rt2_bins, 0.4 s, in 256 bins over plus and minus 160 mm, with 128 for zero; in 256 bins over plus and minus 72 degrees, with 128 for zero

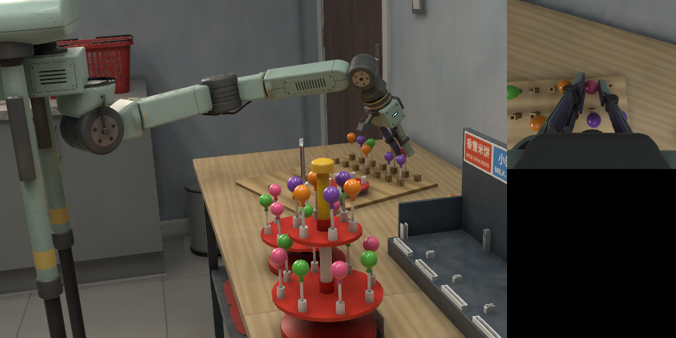R 996 63 90, 48 14 -86, 28 -96 0, 22. Base. Camera 358 -1520 544, 14 95 -28, 98 -17 -6

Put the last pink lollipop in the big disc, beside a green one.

0 116 114 178 128 128 124 218 128 128 128
